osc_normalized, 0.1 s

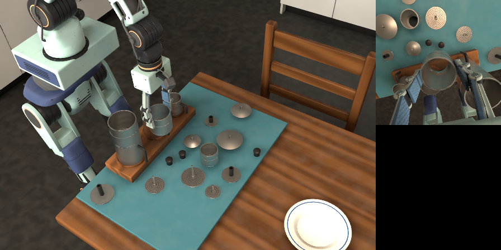R 421 -29 208, 2 -1 -100, 0 -100 1, 69. Base. Camera 1032 -655 1090, -43 53 -74, 82 57 -7

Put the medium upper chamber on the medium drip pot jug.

[-0.101, 0.072, 0.023, 0.000, 0.000, 0.000, 0.13, 0.000, 0.000, 0.000]
